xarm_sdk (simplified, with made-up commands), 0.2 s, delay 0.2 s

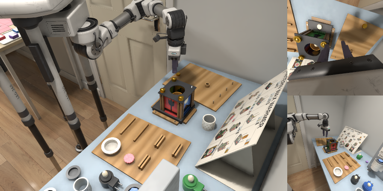R 634 -27 173, 0 0 -100, 8 100 0, 39. Base. Camera 647 -860 754, -15 73 -66, 99 13 -8
arm.set_servo_cartesian([634.3, -26.7, 173.3, -179.8, 0.2, 175.4])
arm.set_gripper_position(300)
base.move(0.0, 0.0, 0.0)

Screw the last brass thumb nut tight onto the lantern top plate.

arm.set_servo_cartesian([639.2, 24.8, 149.2, -180.1, 0.0, 212.1])
base.move(0.1, 0.1, 0.0)
